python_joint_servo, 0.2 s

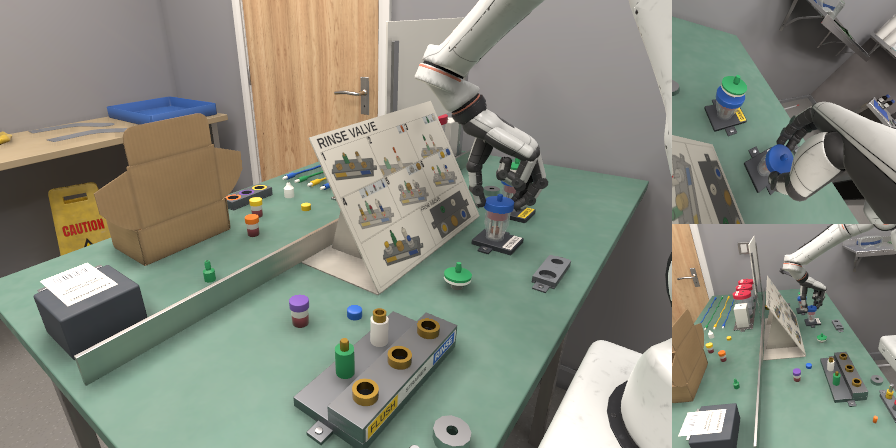R joints 34 29 93 -62 92 100, 439 -410 101, 0 0 -100, -84 -54 0, 50, tips 20 31 176, 33 102 178, 9 102 178, -15 61 79, -31 60 72. Torso joints 515. Base. Camera 129 447 452, 60 -68 -42, -76 -65 -3
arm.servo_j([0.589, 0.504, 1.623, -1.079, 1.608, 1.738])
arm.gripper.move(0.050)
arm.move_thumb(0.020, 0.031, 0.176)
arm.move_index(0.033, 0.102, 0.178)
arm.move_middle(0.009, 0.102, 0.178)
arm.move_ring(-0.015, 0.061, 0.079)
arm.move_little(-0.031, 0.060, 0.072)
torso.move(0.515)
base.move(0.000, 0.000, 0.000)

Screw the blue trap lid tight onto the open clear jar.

arm.servo_j([0.634, 0.655, 1.382, -1.069, 1.959, 1.833])
arm.gripper.move(0.035)
arm.move_thumb(0.024, 0.053, 0.171)
arm.move_index(0.032, 0.092, 0.176)
arm.move_middle(0.009, 0.093, 0.175)
